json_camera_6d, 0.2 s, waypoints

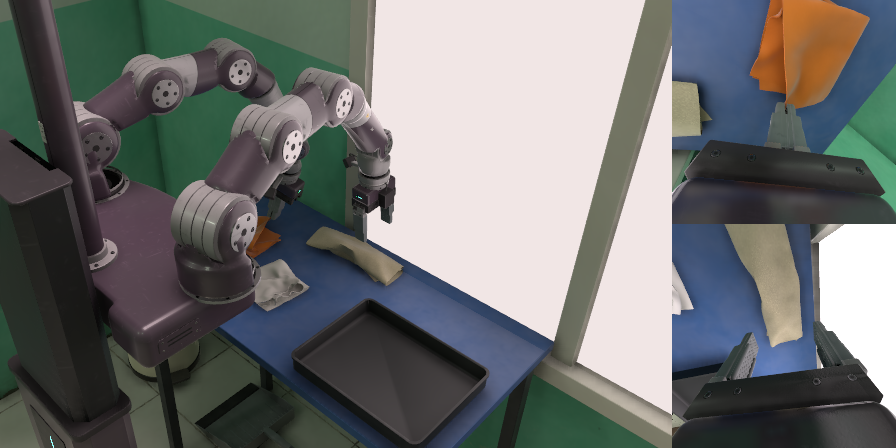R 87 4 1605, 3 79 62, 68 -47 56, 78. L -154 -29 1751, -25 70 67, -83 -52 22, 2. Base. Camera 1041, 1 -82 -58
{"right": {"position": [0.087, 0.004, 1.605], "rotation": [-0.730, -0.403, 0.552, 0.683, -0.469, 0.560], "gripper": 0.078}, "left": {"position": [-0.154, -0.029, 1.751], "rotation": [-0.499, 0.499, -0.708, -0.828, -0.515, 0.221], "gripper": 0.002}, "base": [0.000, 0.000, 0.000]}

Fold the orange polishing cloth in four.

{"right": {"position": [0.087, 0.004, 1.605], "rotation": [-0.730, -0.403, 0.552, 0.683, -0.469, 0.560], "gripper": 0.078}, "left": {"position": [-0.149, -0.017, 1.746], "rotation": [-0.558, 0.474, -0.681, -0.776, -0.590, 0.225], "gripper": 0.000}, "base": [0.000, 0.000, 0.000]}
